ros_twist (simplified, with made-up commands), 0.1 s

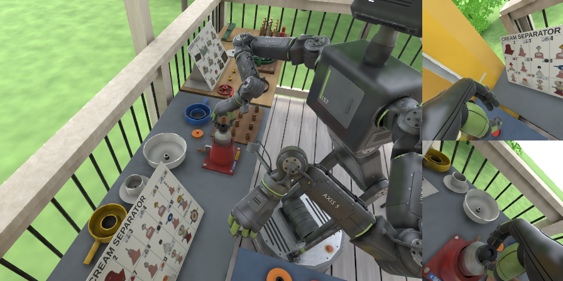R 399 -234 216, -1 0 -100, 87 -50 -1, 30, tips 15 25 124, 24 70 125, 6 69 125, -10 42 56, -22 41 52. L 527 249 323, 5 2 -100, -94 -33 -5, 17, tips 15 -31 124, 24 -63 125, 6 -63 125, -10 -40 66, -21 -39 60. Base. Camera 697 519 964, -21 -66 -72, -95 31 -1

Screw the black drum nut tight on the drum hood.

right_twist: {linear: {x: -0.006, y: -0.005, z: -0.001}, angular: {x: 0.05, y: 0.00, z: 2.10}}
right_gripper: {position: 0.032}
right_thumb: {thumb_x: 0.000, thumb_y: 0.000, thumb_z: 0.000}
right_index: {index_x: 0.000, index_y: 0.000, index_z: 0.000}
right_middle: {middle_x: 0.000, middle_y: 0.000, middle_z: 0.000}
right_ring: {ring_x: 0.000, ring_y: 0.000, ring_z: 0.000}
right_little: {little_x: 0.000, little_y: 0.000, little_z: 0.000}
left_twist: {linear: {x: -0.003, y: -0.005, z: 0.003}, angular: {x: 0.00, y: 0.00, z: 0.00}}
left_gripper: {position: 0.017}
left_thumb: {thumb_x: 0.000, thumb_y: 0.000, thumb_z: 0.000}
left_index: {index_x: 0.000, index_y: 0.000, index_z: 0.000}
left_middle: {middle_x: 0.000, middle_y: 0.000, middle_z: 0.000}
left_ring: {ring_x: 0.000, ring_y: 0.000, ring_z: 0.000}
left_little: {little_x: 0.000, little_y: 0.000, little_z: 0.000}
cmd_vel: {linear: {x: 0.000, y: 0.000}, angular: {z: 0.00}}
